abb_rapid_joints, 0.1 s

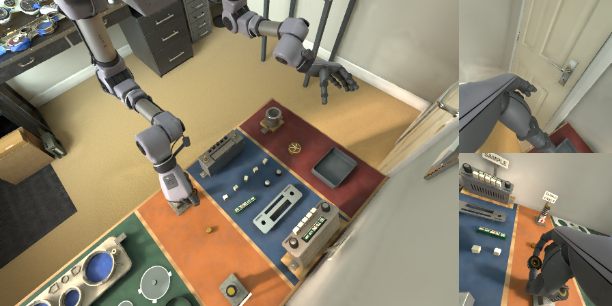R joints -19 5 115 -5 -59 31, 383 -301 81, 8 16 -98, 92 -40 1, 12, tips 16 26 108, 22 63 110, 5 43 70, -11 41 62, -27 38 56. L joints -12 7 122 153 55 -76, 496 254 191, 79 -21 -58, -26 -97 -1, 96, tips 15 12 123, 26 -105 124, 5 -106 125, -16 -106 122, -40 -102 103. Torso joints 648. Base. Camera 681 -345 778, -41 28 -87, 67 73 -8
T_ROB_R: MoveAbsJ [-19.2,4.5,115.5,-4.7,-58.6,31.1], vmax, fine, tool0;
T_ROB_R: g_MoveTo 12.4;
T_ROB_R: Set_thumb [15.6,25.9,108.2];
T_ROB_R: Set_index [22.3,63.3,110.4];
T_ROB_R: Set_middle [5.0,43.3,69.7];
T_ROB_R: Set_ring [-11.5,40.7,61.6];
T_ROB_R: Set_little [-27.2,38.0,55.6];
T_ROB_L: MoveAbsJ [-12.3,7.1,121.7,152.8,55.5,-76.4], vmax, fine, tool0;
T_ROB_L: g_MoveTo 96.0;
T_ROB_L: Set_thumb [15.0,12.0,123.1];
T_ROB_L: Set_index [25.9,-105.4,124.4];
T_ROB_L: Set_middle [5.0,-106.2,125.3];
T_ROB_L: Set_ring [-16.1,-106.4,121.7];
T_ROB_L: Set_little [-39.7,-102.0,103.2];
Set_torso [648.1];
Set_base [0.0,0.0,0.0];

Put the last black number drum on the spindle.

T_ROB_R: MoveAbsJ [-24.8,14.6,122.6,1.4,-60.5,36.0], vmax, fine, tool0;
T_ROB_R: g_MoveTo 8.5;
T_ROB_R: Set_thumb [15.8,27.8,107.6];
T_ROB_R: Set_index [22.3,59.9,109.1];
T_ROB_R: Set_middle [5.0,43.3,69.1];
T_ROB_R: Set_ring [-11.4,41.2,61.4];
T_ROB_R: Set_little [-27.1,38.5,55.2];
T_ROB_L: MoveAbsJ [-12.3,7.1,121.7,152.7,55.5,-76.4], vmax, fine, tool0;
